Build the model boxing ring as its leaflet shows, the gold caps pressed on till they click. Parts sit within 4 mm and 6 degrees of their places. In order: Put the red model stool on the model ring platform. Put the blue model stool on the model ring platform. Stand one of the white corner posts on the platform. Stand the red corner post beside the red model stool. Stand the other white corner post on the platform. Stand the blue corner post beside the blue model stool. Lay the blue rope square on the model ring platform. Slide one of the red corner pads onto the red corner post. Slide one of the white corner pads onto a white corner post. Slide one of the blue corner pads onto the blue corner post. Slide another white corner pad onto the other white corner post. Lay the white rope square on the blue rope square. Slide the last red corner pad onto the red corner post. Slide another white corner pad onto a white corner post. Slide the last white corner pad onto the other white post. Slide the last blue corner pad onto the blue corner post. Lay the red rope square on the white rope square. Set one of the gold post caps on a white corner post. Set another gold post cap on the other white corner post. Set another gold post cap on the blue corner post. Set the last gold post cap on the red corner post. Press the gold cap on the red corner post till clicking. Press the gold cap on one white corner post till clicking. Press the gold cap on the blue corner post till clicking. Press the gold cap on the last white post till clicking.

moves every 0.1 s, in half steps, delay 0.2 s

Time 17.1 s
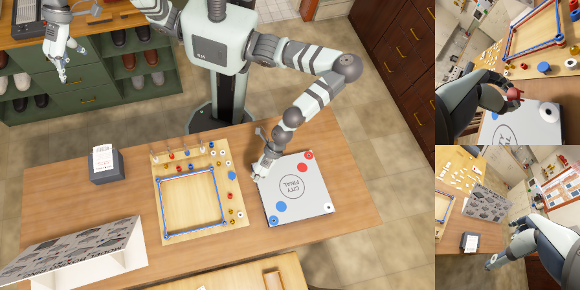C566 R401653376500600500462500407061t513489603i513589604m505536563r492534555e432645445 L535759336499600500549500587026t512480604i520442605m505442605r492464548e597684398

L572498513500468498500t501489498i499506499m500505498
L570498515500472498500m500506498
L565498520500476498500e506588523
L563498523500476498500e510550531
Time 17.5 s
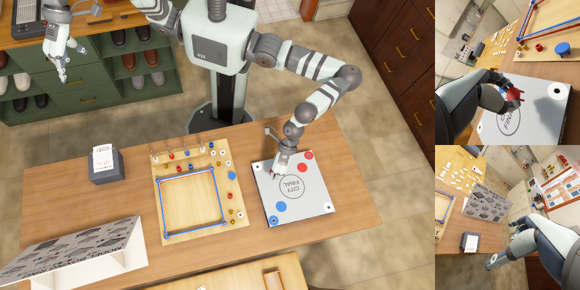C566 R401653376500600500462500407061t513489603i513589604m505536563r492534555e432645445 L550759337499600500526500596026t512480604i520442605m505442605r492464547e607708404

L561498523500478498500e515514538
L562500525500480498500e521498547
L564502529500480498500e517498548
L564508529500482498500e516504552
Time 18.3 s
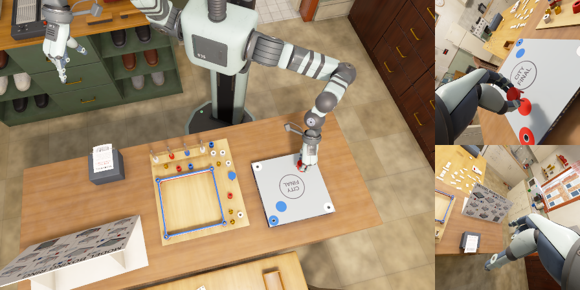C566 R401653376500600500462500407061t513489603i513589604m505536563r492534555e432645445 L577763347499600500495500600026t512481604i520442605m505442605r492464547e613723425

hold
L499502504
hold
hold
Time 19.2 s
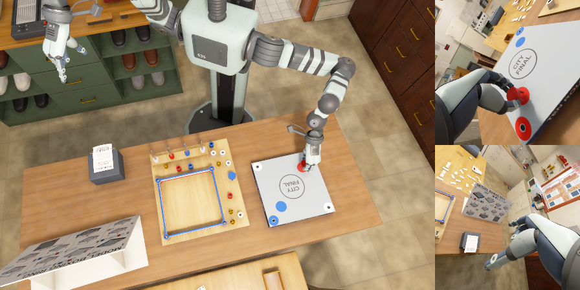C566 R401653376500600500462500407061t513489603i513589604m505536563r492534555e432645445 L580768348500600500494500600026t512481604i520442605m505442605r492464547e614722427

L498506502
L500504502
L500502502
L498500502
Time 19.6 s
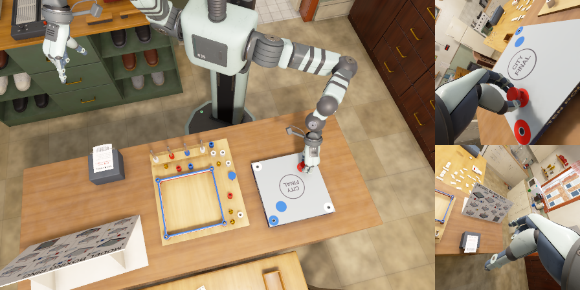C566 R401653376500600500462500407061t513489603i513589604m505536563r492534555e432645445 L580769347501600500494501600026t512481604i520442605m505442605r492464547e614721427

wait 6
L498500502t501494499i500503499m500503499
L498502502t499500500i500501500m500501500
Lt500501500i500499500m500499500
hold
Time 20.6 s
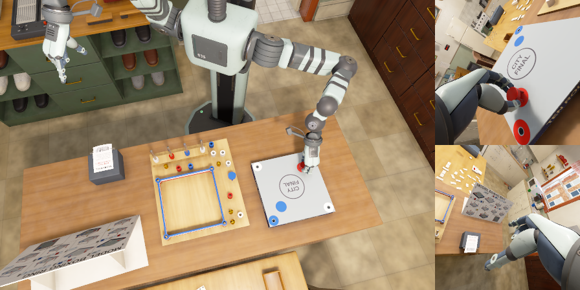C566 R401653376500600500462500407061t513489603i513589604m505536563r492534555e432645445 L579770347501600499494501600026t512481604i520442605m505442605r492464547e614721427

Lt500501500i500498500m500498500
L501498504i500498500
L499496504t500505500i500495500m500495500
L498492502t501507500i500492500m500492500r500501504
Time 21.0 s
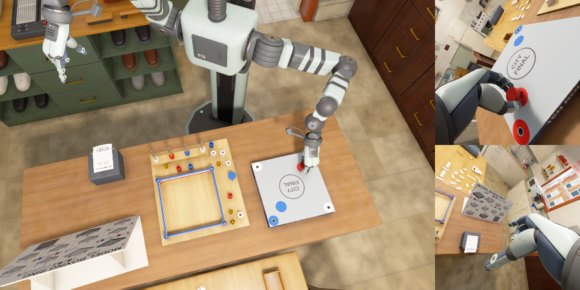C566 R401653376500600500462500407061t513489603i513589604m505536563r492534555e432645445 L579770347501600499494501600029t512483605i520441605m505441605r492464547e614721427

L498482502t501506500
L498470498i500496500r500501504
L493458483t500501500r500501504e499476472
L484452460500502500500r500501504e492464447
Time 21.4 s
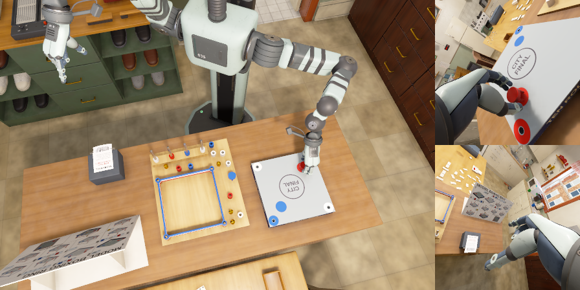C566 R401653376500600500462500407061t513489603i513589604m505536563r492534555e432645445 L580769347501600500494501600042t512488605i520434605m505434605r492464549e614721427

L473456434r500501504e484458424
L463464411500504500500
L455478401500506500500
L450494399500506500500
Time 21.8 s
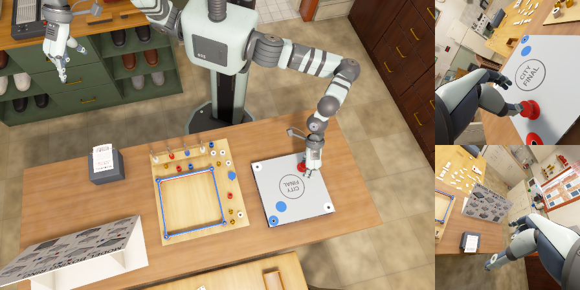C566 R401653376500600500462500407061t513489603i513589604m505536563r492534555e432645445 L577760339501600500495500600044t512489605i520433605m505432605r492466554e612714417

L443504403498508500500
L434508411498510500500
L424512423498512500500
L413514439500512500500
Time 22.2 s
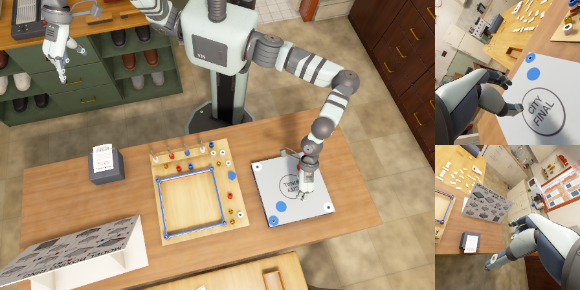C566 R400653375500600500462500407061t513489603i513589604m505536563r492534555e432645445 L567758317500600500499500600044t512489605i520433605m505432605r492466555e603706398

L406514465498514500500
L403514492498514500500
L401512525498514500500
L402512551500514500500e471504477
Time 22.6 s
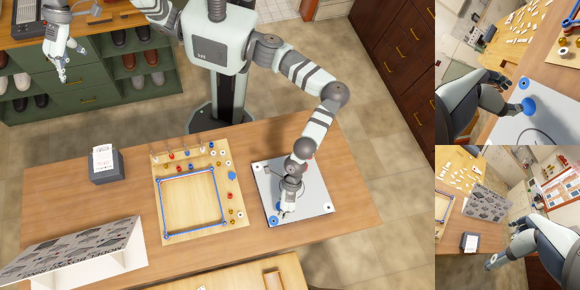C566 R400653375500600500462500407061t513489603i513589604m505536563r492534555e432645445 L549761304500600500509500600044t512489605i520433605m505432605r492466555e590701383

L407512570500512502500e481506485
L416510581500508502500e484502489
L423508588500508500500e479498486
L428508591500506500500
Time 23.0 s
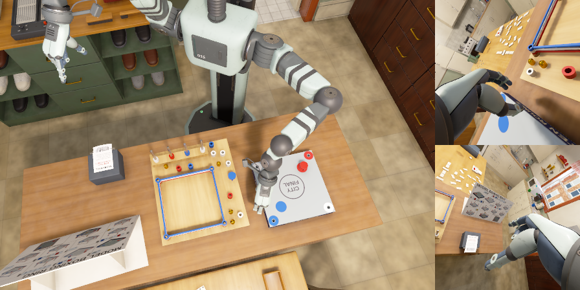C566 R401653376500600500462500407061t513489603i513589604m505536563r492534555e432645445 L529765312500600500518500598044t512489605i520433605m505432605r492466555e584701379

L435506588500506500500
L448506579
L464504560
L479500539
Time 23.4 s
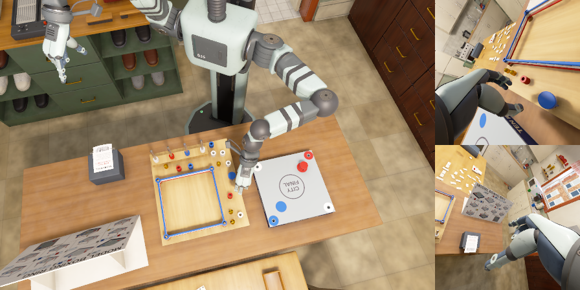C566 R401653376500600500462500407061t513489603i513589604m505536563r492534555e432645445 L514767330500600500523500597044t512489605i520433605m505432605r492466555e580700376

L489498518
L495498507500502502500
hold
L500498502500500500500
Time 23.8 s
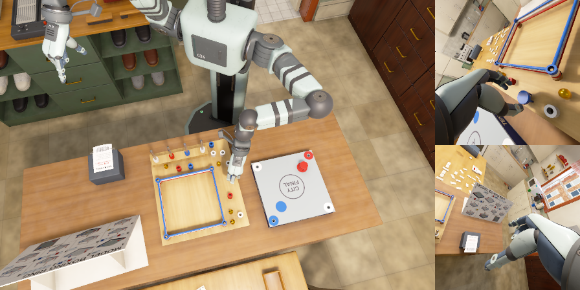C566 R400653376500600500462500407061t513489603i513589604m505536563r492534555e432645445 L508767339500600500523500597044t512489605i520433605m505432605r492466555e575699374

hold
hold
L498506502
L498518502
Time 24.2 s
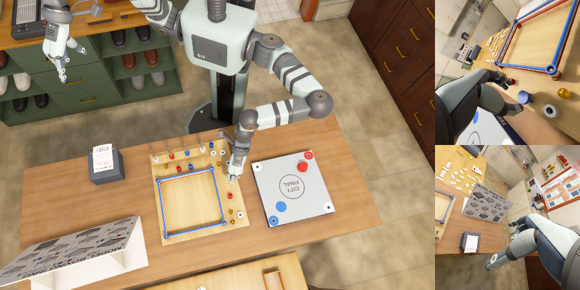C566 R401653376500600500462500407061t513489603i513589604m505536563r492534555e432645445 L509767339500600500523500597044t512489605i520433605m505432605r492466555e576699374

L498532502
L499542504
L499536504
L500524502
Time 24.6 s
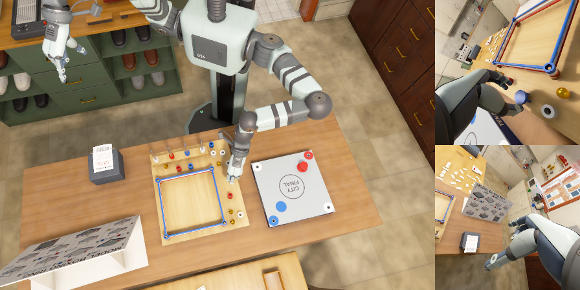C566 R400653376500600500462500407061t513489603i513589604m505536563r492534555e432645445 L508771339500600500523500597044t512489605i520433605m505432605r492466555e575700373

L500510502
hold
hold
hold
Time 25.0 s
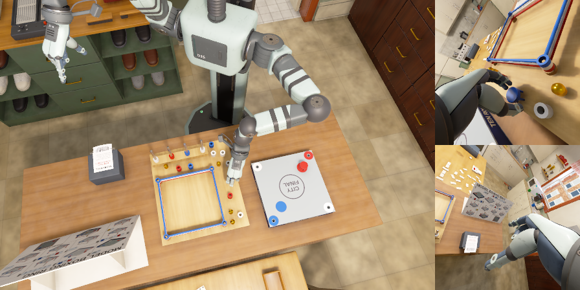C566 R400653376500600500462500407061t513489603i513589604m505536563r492534555e432645445 L508777339500600500523500597044t512489605i520433605m505432605r492466555e575703373

Lt500498500i500502500m500502500
L498498500t500495500i500505500m500505500
Lt500491500i500509500m500508500
Lt500489500i500510500m500510500
Lt500496500i500502500m500502500
L500498502t500501500i500501500m500501500
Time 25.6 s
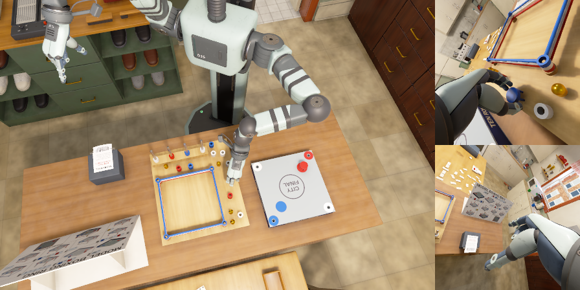C566 R400653376500600500462500407061t513489603i513589604m505536563r492534555e432645445 L508777338500600500523500597033t513484605i520439605m505438605r492466555e575703373

Lt500497499i499502499m500501499
Lt501492498i499505499m500504499r500500498
Lt501487497i499507498m500506498
Lr500500497
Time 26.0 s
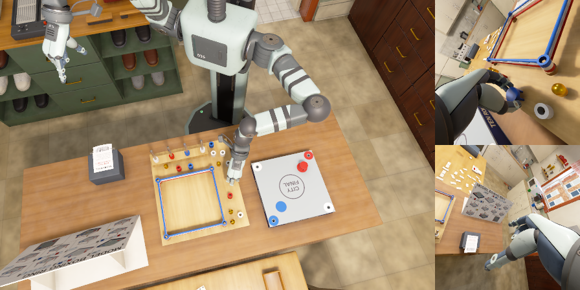C566 R400653376500600500462500407061t513489603i513589604m505536563r492534555e432645445 L508777338500600500523500597029t512482605i520441605m505440605r492466555e575703373

L500486502
L502472502t501490498r500500498
L513456493r500500498e512486508
L526446485r500500498e525488516
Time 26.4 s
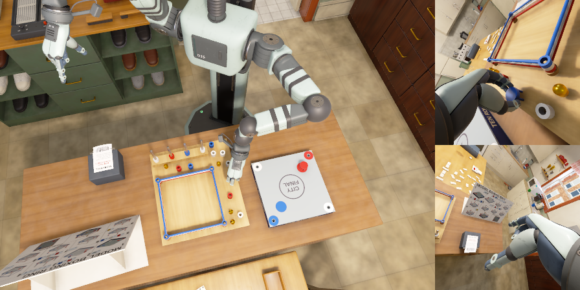C566 R400653376500600500462500407061t513489603i513589604m505536563r492534555e432645445 L508775338500600500524500597026t512480604i520442605m505441605r492466552e575703373

L547452471500496500500e539496523
L566466459t501489498r500500498
L582478448500494500500
L591480442500492500500
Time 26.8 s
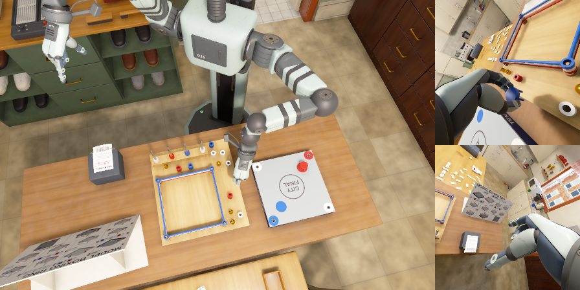C566 R400653376500600500462500407061t513489603i513589604m505536563r492534555e432645445 L516766334500600500522500598026t512480604i520442605m505441605r492466550e581700376

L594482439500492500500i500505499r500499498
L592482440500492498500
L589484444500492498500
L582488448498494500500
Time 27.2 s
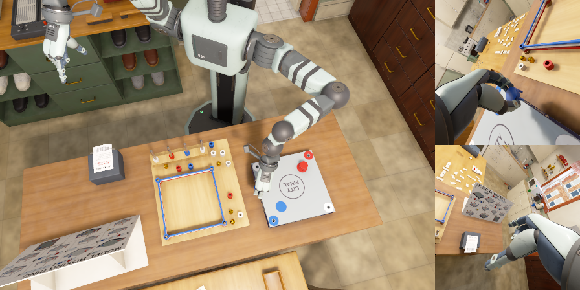C566 R401653376500600500462500407061t513489603i513589604m505536563r492534555e432645445 L537762319500600500517500599026t512480604i520442605m505441605r492465548e593702386

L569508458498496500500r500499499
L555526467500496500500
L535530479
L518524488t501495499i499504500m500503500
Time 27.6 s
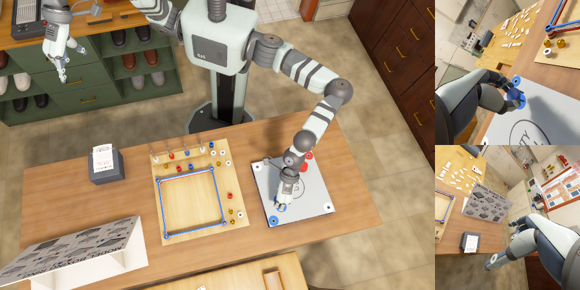C566 R401653376500600500462500407061t513489603i513589604m505536563r492534555e432645445 L552763310499600500513500599016t513473603i520446604m505445604r492464547e595703388

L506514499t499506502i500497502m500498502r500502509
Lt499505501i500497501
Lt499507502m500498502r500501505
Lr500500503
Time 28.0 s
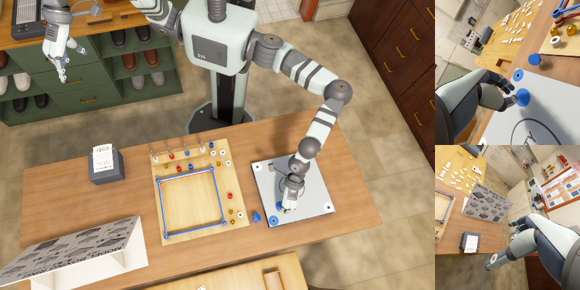C566 R401653375500600500462500407061t513489603i513589604m505536563r492534555e432645445 L555767308499600500513500599014t513472603i520446605m505446604r492466550e595704388

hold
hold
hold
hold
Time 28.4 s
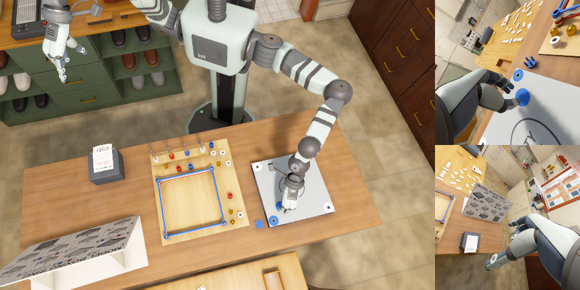C566 R401653376500600500462500407061t513489603i513589604m505536563r492534555e432645445 L555767308499600500513500599020t512477605i520444605m505444606r492466555e596704388

hold
Lt500501500i500499501m500501499
Lt500508501i499491502m499508494
Lt500518501i498482502m499518480
Lt500528500i494472499m500519466
Lt501524498i496475497m501510468
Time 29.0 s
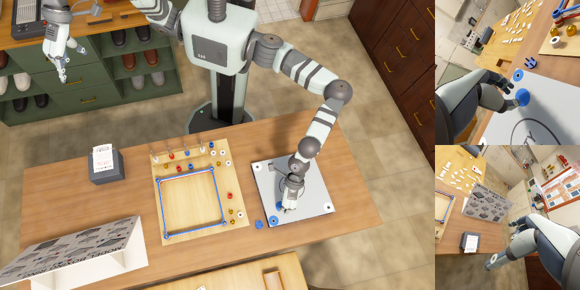C566 R401653376500600500462500407061t513489603i513589604m505536563r492534555e432645445 L555767308499600500513500599027t512484606i519436607m504453599r492466556e596704388

Lt501516498i496484497m501503478
Lt500509498i497493498
Lt500505499m500501495
Lm500500496
